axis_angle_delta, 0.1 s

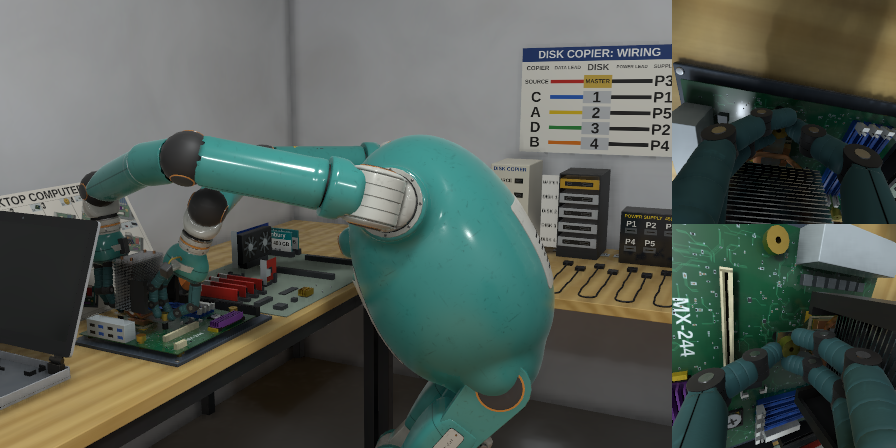R 489 201 50, 41 -8 -91, 90 -13 42, 2, tips 0 -9 143, 12 14 147, -12 4 144. L 609 160 52, -13 2 -99, -18 -98 1, 0, tips 0 10 143, 12 2 141, -12 -14 146. Base. Camera -87 1540 500, 18 -97 -19, -98 -18 -1

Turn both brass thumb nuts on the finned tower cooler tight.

right position: 0.1 0.2 0.1; rotation: 0.06 -0.01 -1.00 8.0; gripper: 0.0; thumb: 0.0 2.3 -1.3; index: 0.0 -2.7 -1.3; middle: 0.0 -1.0 -0.5
left position: 0.0 0.1 0.1; rotation: 0.00 0.00 -1.00 8.5; thumb: 0.0 -2.7 -1.7; index: 0.0 0.2 0.0; middle: 0.0 2.9 -1.5
base: 0.0 0.0 0.0
